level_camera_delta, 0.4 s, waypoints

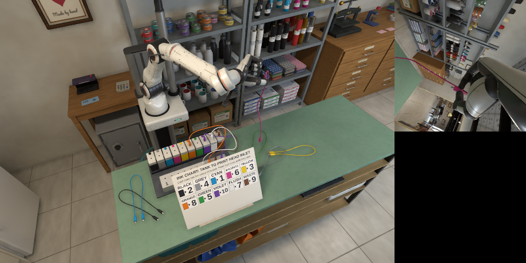R 276 582 866, 93 33 13, -14 1 99, 0, tips 25 53 154, 26 79 156, 9 64 89, -14 61 79, -31 59 72. Base. Camera 1960, -5 73 69, 100 7 0

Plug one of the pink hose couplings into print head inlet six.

R385598448499505512500t505523487i504479488m500500500r500500500l501500501
